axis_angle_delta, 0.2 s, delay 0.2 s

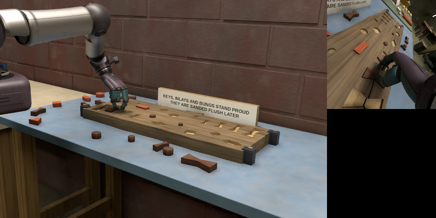R 621 196 65, 1 2 -100, 22 -98 -2, 21, tips 15 30 124, 24 66 126, 6 65 125, -10 40 66, -22 40 59. Base. Camera -226 -942 444, 67 69 -27, 72 -69 3

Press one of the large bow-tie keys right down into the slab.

position: -5.0 -3.1 1.5; rotation: -0.16 0.06 0.99 7.4; gripper: 4.8; thumb: 0.1 -1.6 0.2; index: 0.0 0.9 0.0; middle: 0.0 1.0 0.1; ring: 0.0 0.0 0.0; little: 0.0 0.0 0.0
base: 0.0 0.0 -0.1
